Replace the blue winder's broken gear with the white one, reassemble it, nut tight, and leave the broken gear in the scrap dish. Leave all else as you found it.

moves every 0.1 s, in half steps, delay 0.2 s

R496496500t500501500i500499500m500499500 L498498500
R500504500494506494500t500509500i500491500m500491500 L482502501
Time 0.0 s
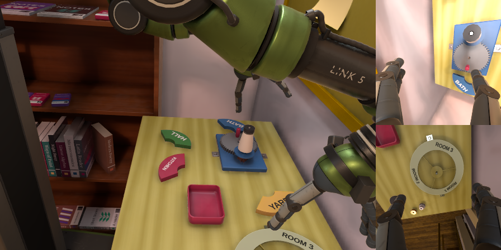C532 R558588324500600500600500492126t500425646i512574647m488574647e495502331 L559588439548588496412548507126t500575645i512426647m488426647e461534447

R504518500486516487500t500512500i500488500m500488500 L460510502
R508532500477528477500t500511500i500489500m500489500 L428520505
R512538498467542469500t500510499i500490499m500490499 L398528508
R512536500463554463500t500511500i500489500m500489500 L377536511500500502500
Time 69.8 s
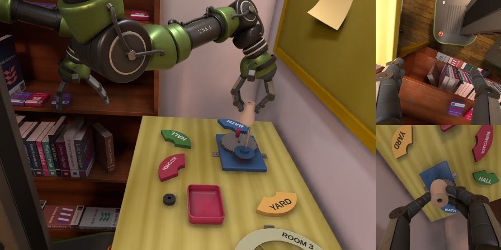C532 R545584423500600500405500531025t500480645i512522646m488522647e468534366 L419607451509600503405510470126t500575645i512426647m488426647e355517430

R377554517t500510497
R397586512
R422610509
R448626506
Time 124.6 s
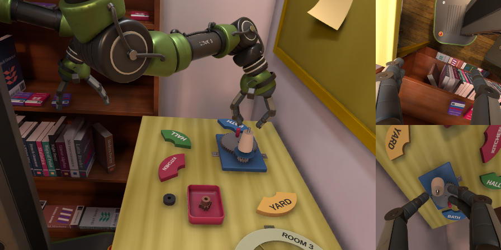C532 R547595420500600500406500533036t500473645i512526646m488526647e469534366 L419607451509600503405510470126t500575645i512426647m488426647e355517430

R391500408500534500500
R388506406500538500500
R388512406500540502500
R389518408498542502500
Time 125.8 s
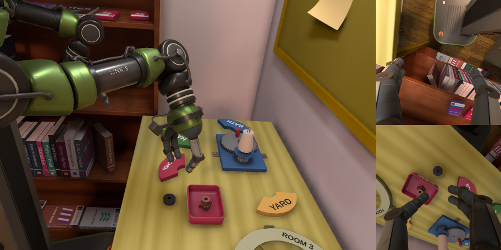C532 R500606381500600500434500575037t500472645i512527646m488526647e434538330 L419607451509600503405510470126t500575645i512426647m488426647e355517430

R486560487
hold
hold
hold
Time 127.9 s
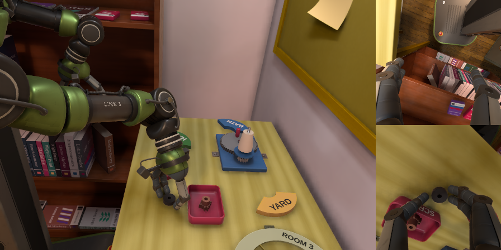C532 R496630376500600500435500576037t500472645i512527646m488526647e434538330 L419607451509600503405510470126t500575645i512426647m488426647e354517430

Rt500504500i500496500m500496500
Rm500495500
Rt500504500i500495500m500495500
Rt500504500i500496500m500495500
Rt500504500i500496500m500495500
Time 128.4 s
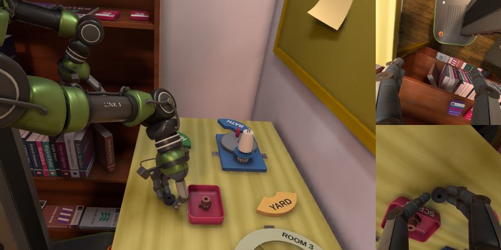C532 R496630377500600500435500576030t500476645i512524646m488523647e434538330 L419607451509600503405510470126t500575645i512426647m488426647e355517430

Rt500504500i500496500m500495500
Rt500500501i500500501m500499500
Rt500504499i500497499m500497499
Rt500508497i500494498m500494498
Rt500511496i500492497m500492497
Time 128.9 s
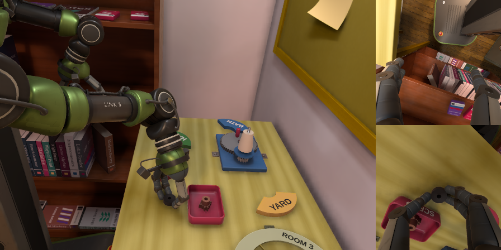C532 R496630377500600500435500576025t500477646i512521647m488520647e434538330 L419607451509600503405510470126t500575645i512426647m488426647e355517430

R500496500m500492497
R500474500t500510496i500491497m500491497
R502446502
R510412508t500510497
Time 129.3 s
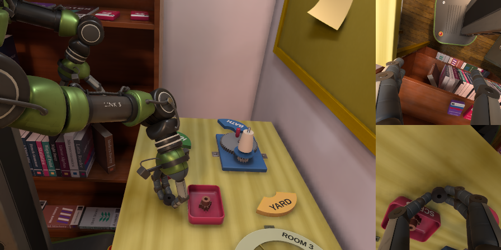C532 R496630376500600500435500576022t500479645i512520646m488519646e434538330 L419607451509600503405510470126t500575645i512426647m488426647e355517430

R521388519
R537380531
R554382546500498500500
R570396561498492500500
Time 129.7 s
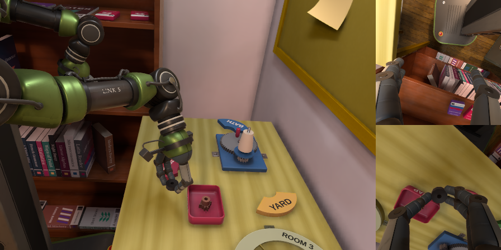C532 R498616378500600500435500576022t500480645i512520646m488519646e432537328 L419607451509600503405510470126t500575645i512426647m488426647e355517430

R583412571498484500500
R593430580500472500500
R601442584500462500500
R607456588500456500500
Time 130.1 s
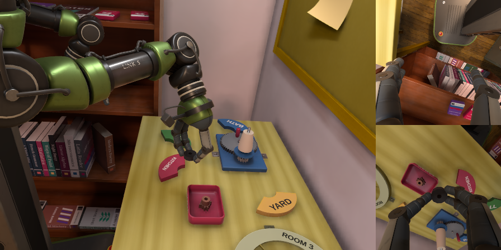C532 R509600388500600500431500572022t500480645i512520646m488519646e438539335 L419607451509600503405510470126t500575645i512426647m488426647e354517430

R609466590500456498500
R613476592500460498500
R612484594500462498500
R610490594500462498500
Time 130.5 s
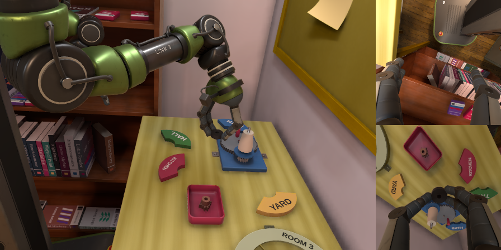C532 R525593402499600500416500554022t500480645i512520646m488519646e450539348 L419607451509600503405510470126t500575645i512426647m488426647e354517430

R605496588502466498500
R585508571502474500500
R562518550502482500500
R535518529
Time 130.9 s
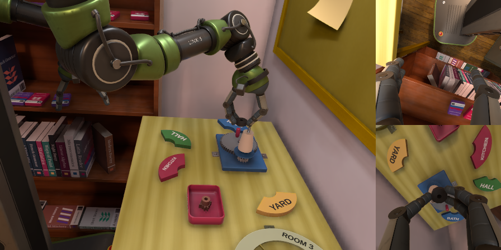C532 R543592417500600499407500537022t500480645i512520646m488519646e464536361 L419607451509600503405510470126t500575645i512426647m488426647e354517430

hold
hold
R500500500500500498500
hold
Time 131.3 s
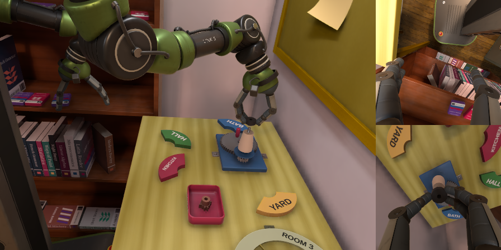C532 R549595422499600500405499531022t500480645i512520646m488519646e471533367 L419607451509600503405510470126t500575645i512426647m488426647e354517430

hold
R498502500
R500506500
R500510498
R500512498
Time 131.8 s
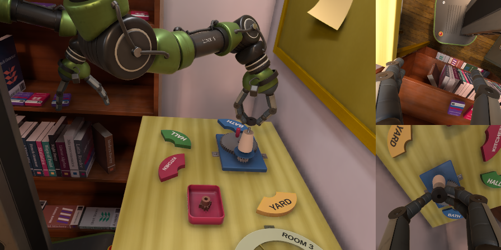C532 R549595422500600500405500531022t500480645i512520646m488519646e471533368 L419607451509600503405510470126t500575645i512426647m488426647e354517430

R498514498
R498516498
hold
hold
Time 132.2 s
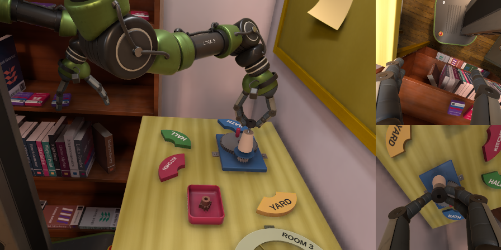C532 R549597422500600500405500531022t500480645i512520646m488519646e471533368 L419607451509600503405510470126t500575645i512426647m488426647e355517430

hold
hold
hold
hold
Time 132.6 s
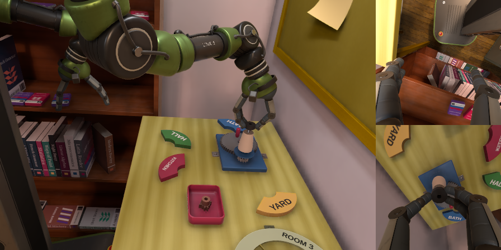C532 R549598422500600500405500531022t500480645i512520646m488519646e471533368 L419607451509600503405510470126t500575645i512426647m488426647e355517430

hold
R498498498
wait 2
R496502498500484500500t500512496i500489497m500490497
R494506498500468500500t500515495i500487496m500488496
R494510498500456500500
R496510498502460500500
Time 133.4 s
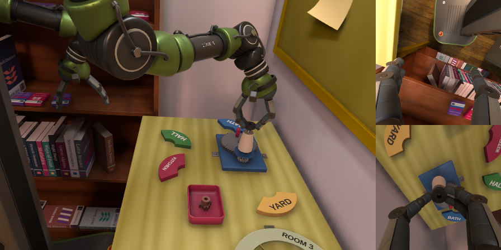C532 R549599422500600500404500527022t500480645i512520646m488518646e471533368 L419607451509600503405510470126t500575645i512426647m488426647e355517430

R496508498502510500500t500514495
R496504498500568500500
R496502498500616500500t500514495i500490496m500490497
R496500498500640500500
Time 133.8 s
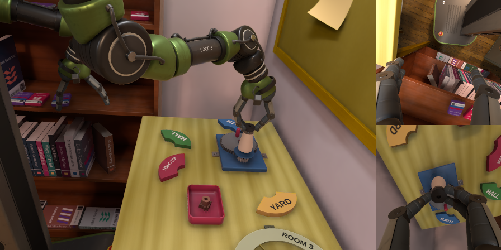C532 R549600422500600500401500517022t500479645i512519646m488517646e469534365 L419607451509600503405510470126t500575645i512426647m488426647e355517430

R496500498498648498500t500514496i500491497m500492498
R496500498498652500500
R496500498498652500500t500515495i500490497m500491497
R496500498498654500500
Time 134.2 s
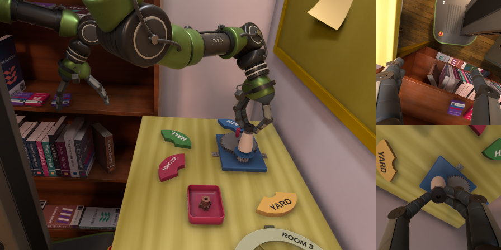C532 R549600422500600501438499578022t500478645i512518646m488517646e476529374 L419607451509600503405510470126t500575645i512426647m488426647e355517431

R496500498496652502500
R496500498498652502500
R496500500498652504500
R496500500498652502500
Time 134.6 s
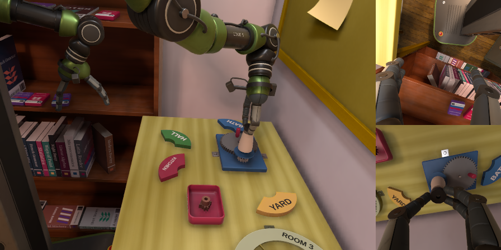C532 R549600422501600502515498599022t500478645i512518646m488517646e488520383 L419607451509600503405510470126t500575645i512426647m488426647e355517430

R496500500498654504500t500514495i500491497m500493497
R496500500500654502500
R498500500500654502500
R498500500502652502500t500517494i500490497m500490497
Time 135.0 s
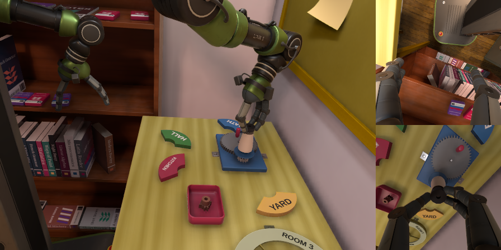C532 R549600422501600500583499556022t500478645i512518646m488517646e498513384 L419607451509600503405510470126t500575645i512426647m488426647e354517430

R498500500502652502500t500519493i500488496m500489496
R498500500502652502500m500488496
R498500500502654502500
R498500500504654502500
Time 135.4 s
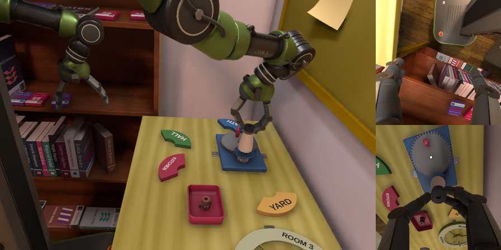C532 R549600422502600499597498477021t500479645i512518646m488517646e496519376 L419607451509600503405510470126t500575645i512426647m488426647e354517430

R498500500504654502500
R498500500504652500500
R498500498502652500500
R498500498502652500500
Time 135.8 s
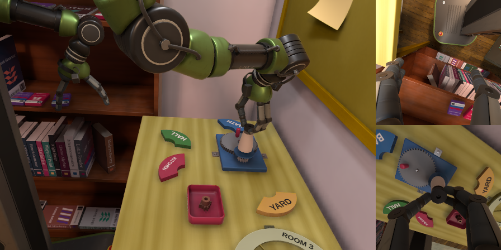C532 R549600422501600499548499412021t500479645i512518646m488517646e485528366 L419607451509600503405510470126t500575645i512426647m488426647e354517430

R498500498504650498500
R498500498504642498500
R498498500504606496500
R500498498504564498500
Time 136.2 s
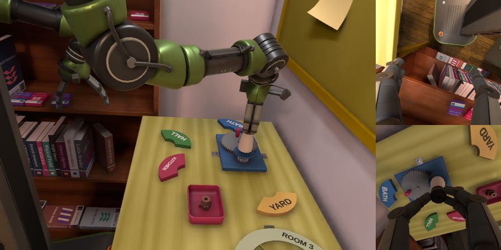C532 R549600422499600498469498405021t500479645i512518646m488517646e472534360 L419607451509600503405510470126t500575645i512426647m488426647e355517430

hold
hold
R498500498t500518494m500489497
hold
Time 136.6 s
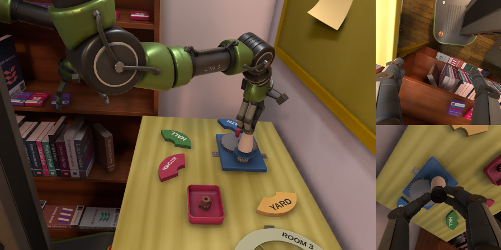C532 R549600422500600500437500422021t500479645i512518646m488517646e467536359 L419607451509600503405510470126t500575645i512426647m488426647e355517430

hold
Rt500514495i500490497m500491497
Rt500506498i500496499m500496499
Rt500499500i500501500m500501500
R498500496500494500500t500498500i500502500m500502500
R498500496500460500500t500498500i500503500m500503500
R498500498500422500500t500497500i500504500m500504500
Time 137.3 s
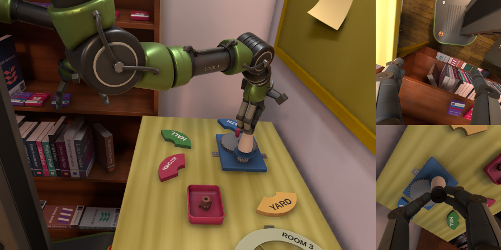C532 R549600422500600500436500423023t500478645i512519646m488518647e467536359 L419607451509600503405510470126t500575645i512426647m488426647e355517430

R498500498500386500500t500495500i500506500m500508500
R500498500500366500500t500494500
R502496502502354500500i500504500
R502496504504350500500t500500501
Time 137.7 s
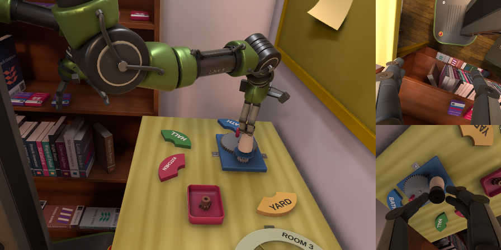C532 R548601421499600499465499406032t500473645i512523646m488522647e470535359 L419607451509600503405510470126t500575645i512426647m488426647e355517430

R502496504504348500500t500502500
R502496502504348502500
R500494502502348502500
R498494502500348502500
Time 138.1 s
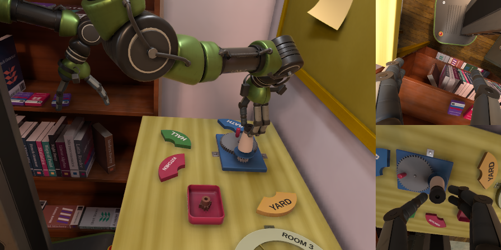C532 R549601421501600499543498410039t500471646i512527646m488527647e482530364 L419607451509600503405510470126t500575645i512426647m488426647e354517430

R496494502500348502500
R496496500500348504500
R494496500500348504500
R494496500498348502500
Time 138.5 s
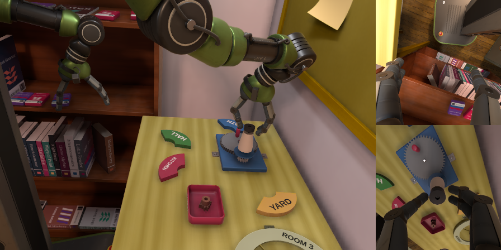C532 R549601422502600500596498471038t500472645i512527646m488527647e494520373 L419607451509600503405510470126t500575645i512426647m488426647e354517430

R494494500498348502500
R496496500498348502500
R496496498498348502500
R496496498498348500500
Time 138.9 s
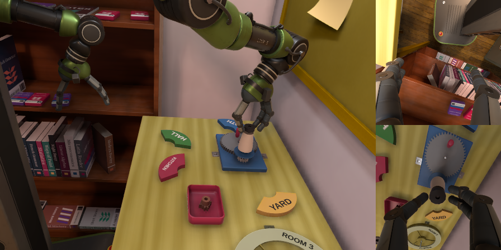C532 R549601422501600501585499552038t500472645i512527646m488527647e499513383 L419607451509600503405510470126t500575645i512426647m488426647e354517430

R496498496498348500500
R496498496496348500500
R496496496496348498500
R496496496496348498500
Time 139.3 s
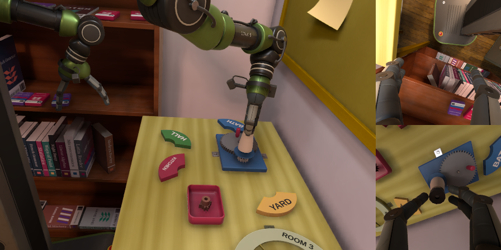C532 R549601422500600502519498598038t500472645i512527646m488527647e491518384 L419607451509600503405510470126t500575645i512426647m488426647e354517430

R496496494498348498500
R498498494498348498500
R498498494498348498500
R498498496500350498500
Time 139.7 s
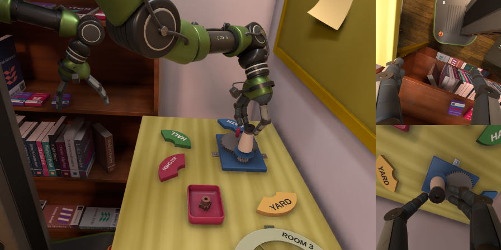C532 R549600422499600501440499580038t500472645i512527646m488527647e478528376 L419607451509600503405510470126t500575645i512426647m488426647e354517430

R500496496500352498500
R500496496502356496500
R502496496502382494500
R504496498502424494500
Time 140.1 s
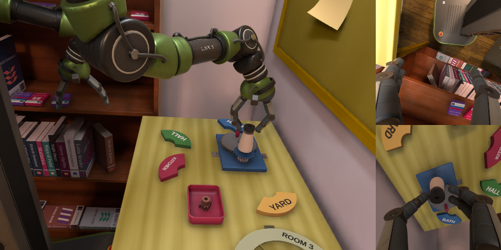C532 R548600422498600500400498509038t500472645i512527646m488527647e469534365 L419607451509600503405510470126t500575645i512426647m488426647e355517430

hold
hold
hold
hold
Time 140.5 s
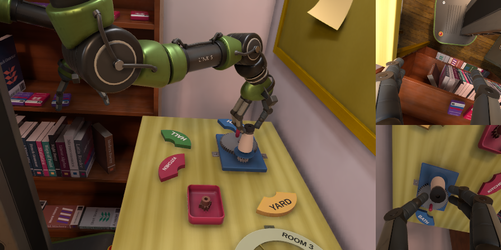C532 R549600422500600500409500459038t500472645i512527646m488527647e466536360 L419607451509600503405510470126t500575645i512426647m488426647e355517430

hold
Rt500505500i500496500m500495500
R498500498
Rt500505500i500496500m500495500
R498500498500508500500t500505500i500496500m500495500
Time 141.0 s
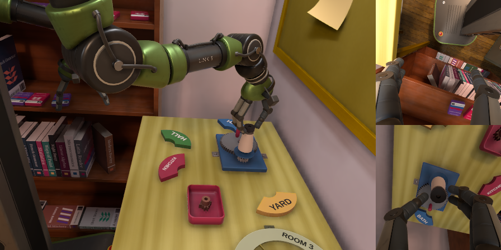C532 R549600422500600500409500458036t500473645i512527646m488526647e466536360 L419607451509600503405510470126t500575645i512426647m488426647e355517430

R498500500500540500500t500504500i500496500
R498500500500578502500t500499500i500496500
R498500498500614500500t500507498i500496499m500495499
R498500498500634500500t500517493i500490496m500489495
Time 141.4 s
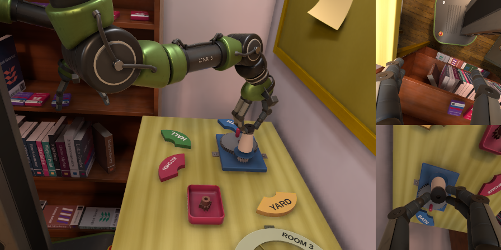C532 R549600422500600500407500463026t500477646i512522646m488520647e466536360 L419607451509600503405510470126t500575645i512426647m488426647e354517430

R500498498498646498500t500525489i500485494m500484493
R498498498498650498500t500523490i500487495m500487494
R498496498498652498500t500523490i500486495m500486495
R496496500498652498500t500524490i500485495m500484494
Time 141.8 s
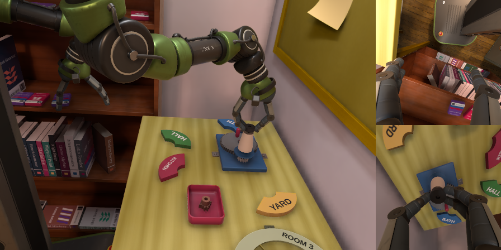C532 R549601422499600501404499528021t500479645i512518645m488516645e470533367 L419607451509600503405510470126t500575645i512426647m488426647e355517431

R496496500498654500500i500484494
R498496500498654500500
R498496500498652502500
R498496500498652502500
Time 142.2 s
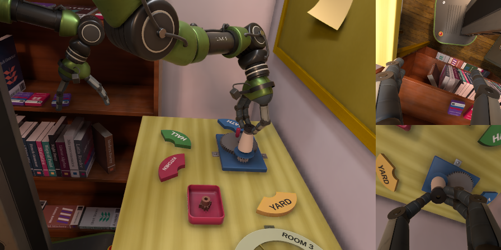C532 R549601422500600501456499590020t500479644i512518645m488516645e481526378 L419607451509600503405510470126t500575645i512426647m488426647e354517430

R498496500498652502500
R498496500500652502500
R498496500500652502500t500523491i500485495
R498496500502654504500
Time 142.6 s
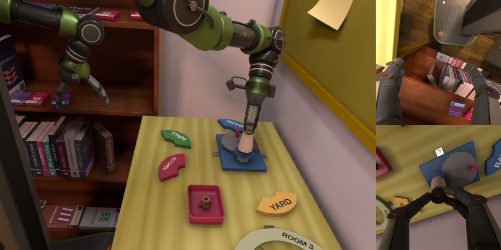C532 R549601422501600501537499593020t500480644i512518645m488516645e493516385 L419607451509600503405510470126t500575645i512426647m488426647e354517430

R498496500502654504500
R498496500504654502500
R498496500504654502500t500522491i500486495m500485495
R498496500504654502500
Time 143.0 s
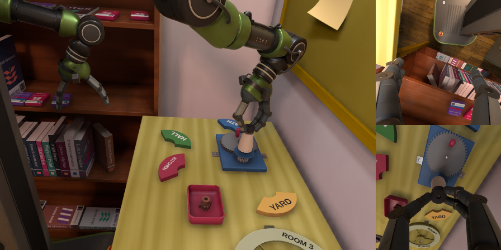C532 R549601422502600499594499535020t500480644i512518645m488516645e499513381 L419607451509600503405510470126t500575645i512426647m488426647e354517430

R498496500504654502500t500521492m500486495
R498496500504654502500
R498496500504654500500t500520492i500487495
R498496498504654500500t500519492m500487495
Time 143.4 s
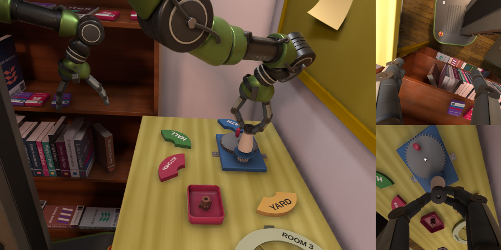C532 R549601422501600498589498454020t500480644i512518645m488517646e492523372 L419607451509600503405510470126t500575645i512426647m488426647e354517430

R498496498504654498500i500488496
R498498498504652498500t500519493
R498498498504650496500
R498496498504646496500
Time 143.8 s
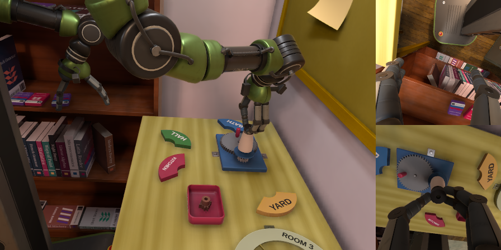C532 R549601422500600497526498403020t500479644i512518645m488516646e480531363 L419607451509600503405510470126t500575645i512426647m488426647e355517430

R498496500506620494500
R498496500506576494500
R498496500504538496500
hold
